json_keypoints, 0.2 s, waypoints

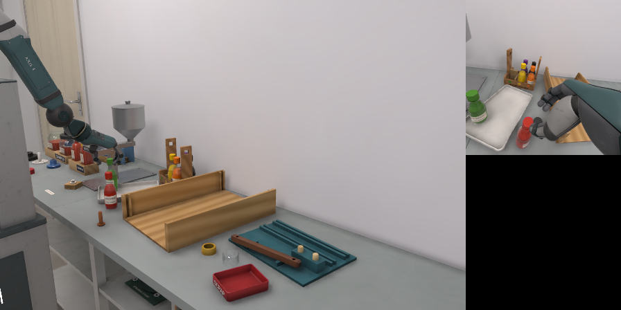R 34 -441 183, 34 -25 -91, -60 -80 0, 36, tips 15 21 124, 24 73 125, 7 73 125. Base. Camera -1130 279 555, 62 -74 -26, -77 -64 0
{"arm": {"points": [-6.3, -410.5, 291.4, 51.1, -418.6, 182.7, 17.4, -463.6, 182.7], "thumb": [14.8, 21.3, 124.2], "index": [23.8, 72.6, 125.3], "middle": [6.9, 72.5, 125.4]}, "base": [0.0, 0.0, 0.000]}

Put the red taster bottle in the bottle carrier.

{"arm": {"points": [-6.4, -411.0, 289.6, 51.1, -419.0, 180.8, 17.6, -463.9, 180.9], "thumb": [14.8, 20.4, 124.2], "index": [23.7, 72.8, 125.3], "middle": [6.8, 73.4, 125.4]}}
